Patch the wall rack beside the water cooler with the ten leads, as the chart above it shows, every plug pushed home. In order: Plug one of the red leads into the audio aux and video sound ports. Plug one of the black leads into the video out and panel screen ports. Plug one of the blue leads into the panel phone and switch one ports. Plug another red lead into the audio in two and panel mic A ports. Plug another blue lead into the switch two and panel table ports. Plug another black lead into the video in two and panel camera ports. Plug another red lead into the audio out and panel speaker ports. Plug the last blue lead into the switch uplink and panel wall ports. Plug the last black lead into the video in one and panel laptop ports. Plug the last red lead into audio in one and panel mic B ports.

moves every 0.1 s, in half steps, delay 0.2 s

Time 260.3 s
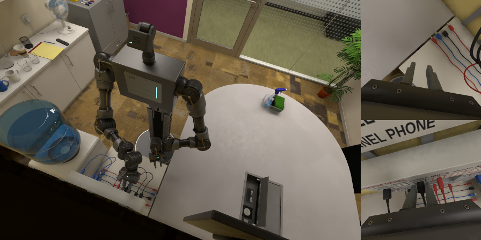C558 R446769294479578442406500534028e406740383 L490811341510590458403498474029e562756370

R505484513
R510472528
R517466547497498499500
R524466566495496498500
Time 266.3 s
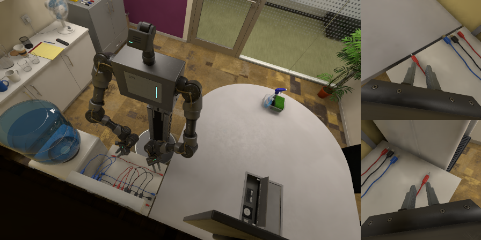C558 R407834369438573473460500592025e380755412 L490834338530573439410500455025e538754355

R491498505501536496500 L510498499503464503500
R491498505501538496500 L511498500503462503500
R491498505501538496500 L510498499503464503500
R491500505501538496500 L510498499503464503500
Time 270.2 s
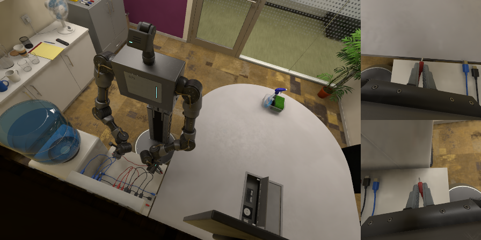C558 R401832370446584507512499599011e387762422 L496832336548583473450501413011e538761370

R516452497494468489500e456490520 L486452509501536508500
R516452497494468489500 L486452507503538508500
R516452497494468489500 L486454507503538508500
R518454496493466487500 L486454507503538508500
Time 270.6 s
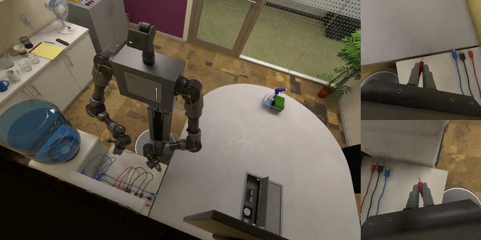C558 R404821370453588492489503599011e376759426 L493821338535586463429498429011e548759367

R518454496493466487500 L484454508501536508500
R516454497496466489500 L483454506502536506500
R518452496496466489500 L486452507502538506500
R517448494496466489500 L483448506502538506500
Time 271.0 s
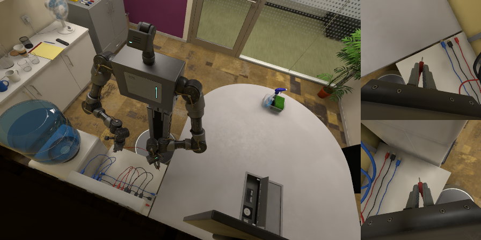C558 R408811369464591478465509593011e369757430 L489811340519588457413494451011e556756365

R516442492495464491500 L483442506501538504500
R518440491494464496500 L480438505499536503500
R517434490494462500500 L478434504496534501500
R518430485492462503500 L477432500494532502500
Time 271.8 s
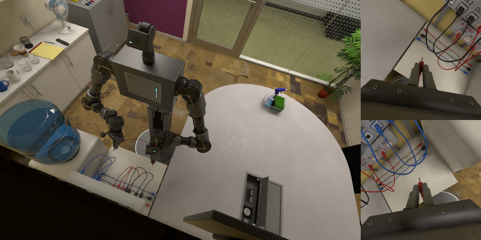C558 R415785365487589457424518562011e367757437 L481785341491587451400491501011e562754365

R502426421490472514500 L463430473484528497500
R494440406493480515500 L462444465484522497500
R489450398493488517500 L464454460484518497500
R485456393493492517500 L464462460484516497500
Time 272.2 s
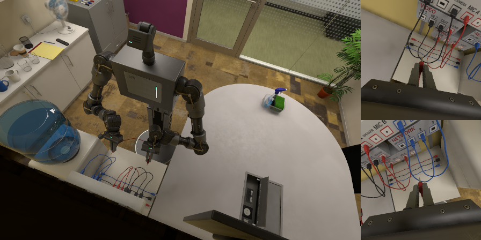C558 R417769352490585448411515542011e371758429 L474770337482582445403493522011e557754361

R485464393493494517500 L466466459484514497500e477484466
R485490399495496517500 L468470458486512496500e477486470
R487518411495496515500 L471472459490510497500e476492481
R489556440495496510500 L478480469497506499500e477500495
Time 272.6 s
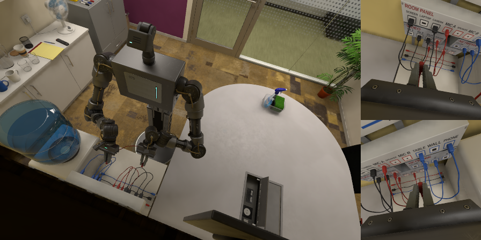C558 R414761330483581444407505537011e377754412 L467762328477576439406499533011e551751354

R495586474 L489490481502500499500
R499604496498498501500 L493496487506498498500
R499604503 L494496489506498498500
R499606503 L496498489506496498500
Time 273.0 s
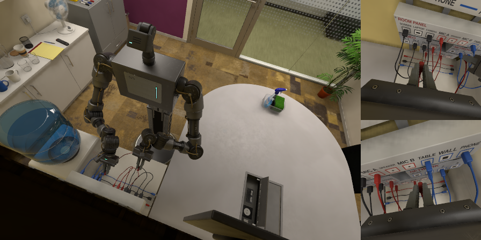C558 R412774318478579443406500535011e379753408 L463759322477575439407501536011e546751353

R498604501 L497498486506496498500
R491592493 L495498480502500499500
R486576486 L492496477
R484558485 L492496477496504499500
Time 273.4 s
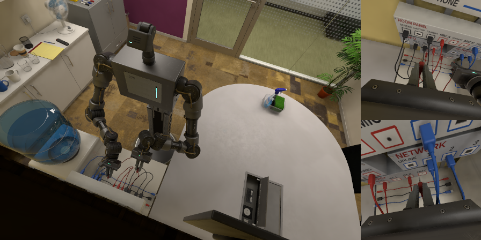C558 R412795318479579442406500534011e379755413 L462759320479578442406500534011e541753354

R485542488 L493496481
R492524494 L496498489498502501500
hold
hold
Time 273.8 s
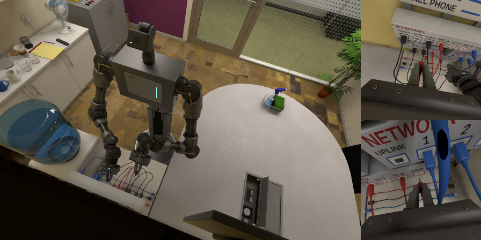C558 R409806314479579442406500534011e383757414 L460758315478577441407501537011e540753354

L500498500
hold
hold
hold
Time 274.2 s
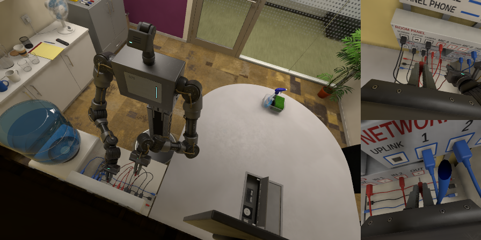C558 R409806314479579442406500534011e383757414 L460758315477577441407501537011e540753355

R499500496
R497500492
R496498489
R496500489
R495500487
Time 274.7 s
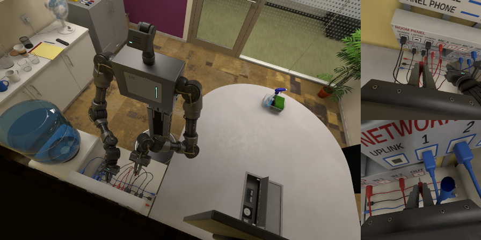C558 R408806313479579442406500534011e383757413 L460758315477577441407501537011e540753355

R495500485
R495498485
R494498483
R493500479498500501500
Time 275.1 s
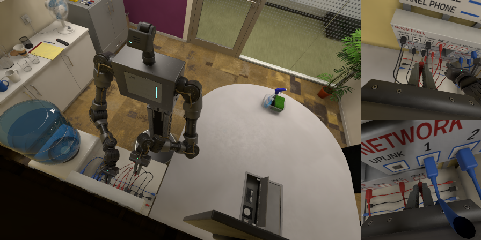C558 R407806311479579442406500534011e384757412 L460758315477577441407501537011e540753355

R492500477
R492500477
R491500474
R492500477
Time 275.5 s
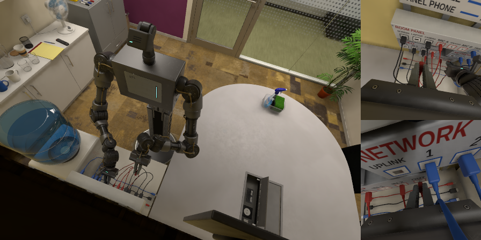C558 R407806309479579443406500534011e385756410 L460757316477577440407501537011e540753355

R493500481
R495500487
R498500494
R500500500
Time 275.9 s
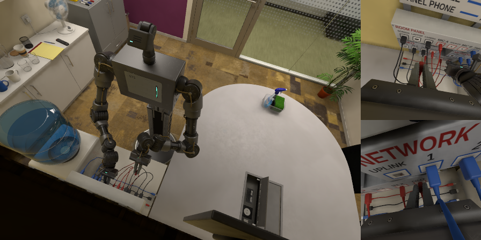C558 R406806308479579443406500534011e386756409 L460757316477577440407501537011e540753355

R501500504
hold
hold
R501500504500500500510
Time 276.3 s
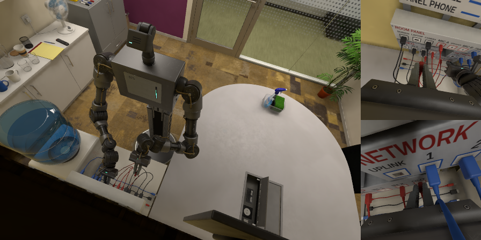C558 R406806308479578442406500535011e385756410 L460758315477577441407501537011e540753354

hold
hold
L499500503
R499496504
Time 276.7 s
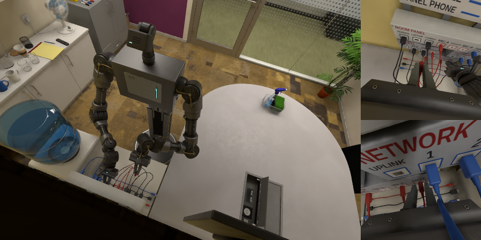C558 R407807309479578442406500534021e385756410 L460758315477577441407501537011e540753355

R505484513 L500500500
R509470524500498500500
R515452535
R518440545501498497500
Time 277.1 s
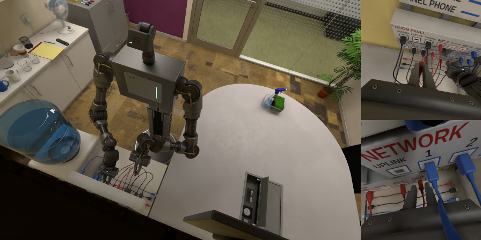C558 R407804311479578442406500534021e384757411 L460758315477577441407501537011e540753355

R523428553500496494500
R525420557500496494500
R526414561500496494500
R527412563500496494500 L496498501
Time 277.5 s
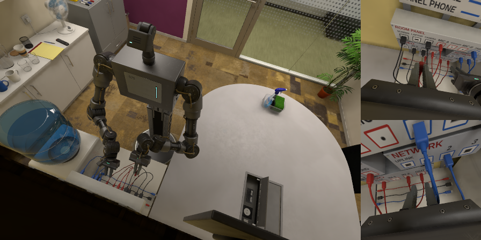C558 R411791320482579441405503532021e380757416 L460758315477577441407501537011e540753355

R528412562500496494500 L479500507501502502500
R527414565502496493500 L456500514504504505500
R524424574502498489500 L433500522505506507500
R519442584505504483500 L420500524505506509500
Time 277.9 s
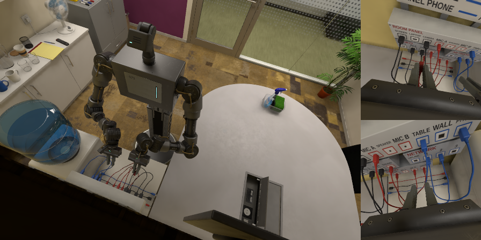C558 R417773333488579440405507529021e375757419 L457758316476577441407500538011e539753354

R509482586506512476500 L409504524505506509500
R499520585507518472500 L405510519505504507500
R488552579508524474500 L420518495503500501500
R477570572507528478500 L438530469501496496500
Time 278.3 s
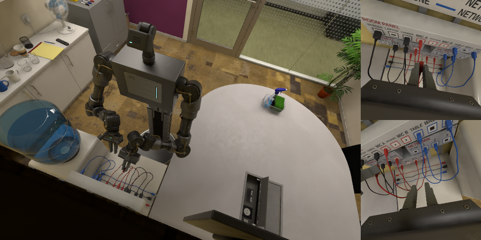C558 R420765350496582443408519534021e374758425 L440759321470578445409493541011e526754356

R467580556509532488500 L459536451498492494500
R462582543512536498500 L474536446495492493500
R460578531512536504500 L486530454497492492500
R458578526513534508500 L492524465498494494500
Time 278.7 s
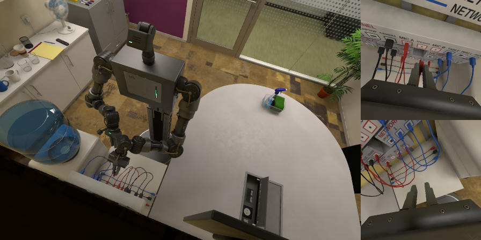C558 R414779364495586449420527554021e369759444 L428765314474579444407496537011e514751354

R458576526515534507500 L495510480
R459574527515534505500 L500504494499500498500
R464566525514530504500
R469558522511526502500
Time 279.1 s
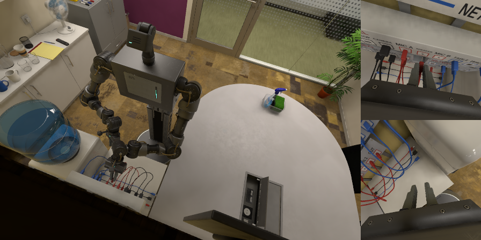C558 R406795369479590461435518574021e362756444 L426769308479579442406500534011e511748351

R478546516510522503500
R483530510507516502500
R491516505504508501500
hold
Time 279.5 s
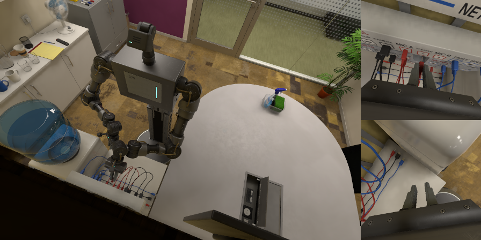C558 R400807374471592472449510586021e363756446 L426769308479579442406500535011e511748351

hold
R500498500
hold
L499500498
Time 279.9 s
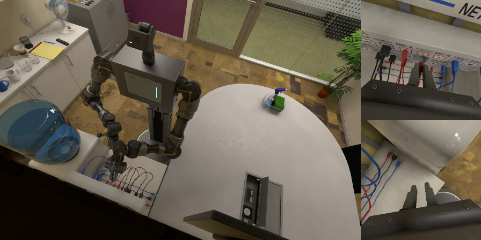C558 R399808374470592474451509587021e364757446 L426769308479579442406500534011e511748351

L498500494
L497500492
L497500491
L496500489
L495500487
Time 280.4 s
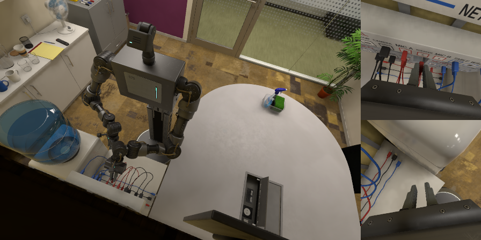C558 R399808374470592474451509587021e364757447 L426769307479579442406500535011e511748351

L495500485
L495500485
L493500481
L493500481
